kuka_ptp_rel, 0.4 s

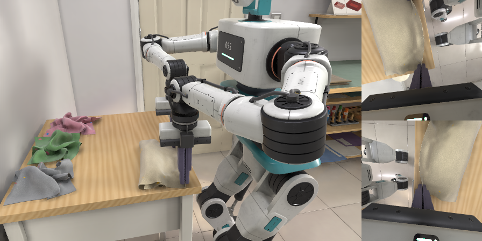R joints 85 14 -95 114 -97 87 16, 316 1 819, 0 0 -100, 100 -8 0, 2. L joints 82 56 -93 131 81 -86 -19, 331 201 820, 0 0 -100, -100 7 0, 2. Torso joints 305. Base. Camera 471 790 1270, -19 -89 -41, -98 21 0

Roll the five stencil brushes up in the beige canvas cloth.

R: PTP_REL {A1 -0.08, A2 -0.18, A3 -0.09, A4 0.97, A5 -0.15, A6 0.12, A7 1.09}
R: GRIP(9.1)
L: PTP_REL {A1 -0.06, A2 0.03, A3 -0.01, A4 1.02, A5 -0.09, A6 -0.33, A7 1.02}
L: GRIP(16.8)
